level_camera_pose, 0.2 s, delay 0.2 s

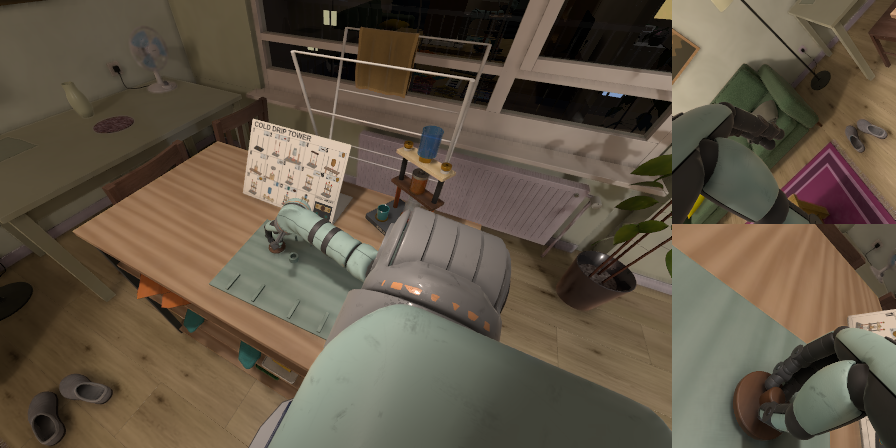R -183 664 556, 0 100 0, -74 0 67, 10, tips 13 30 104, 20 52 105, 5 52 105. L -561 172 -152, 0 100 0, 89 0 -45, 81, tips 13 10 103, 18 -89 104, 3 -90 105. Base. Head -63 46. Camera 698, 0 72 70, 100 0 0
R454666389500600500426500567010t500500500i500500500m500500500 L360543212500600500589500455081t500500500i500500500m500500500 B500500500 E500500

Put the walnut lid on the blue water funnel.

R459657390501600500428501569000t501507498i499496499m500496499 E501500
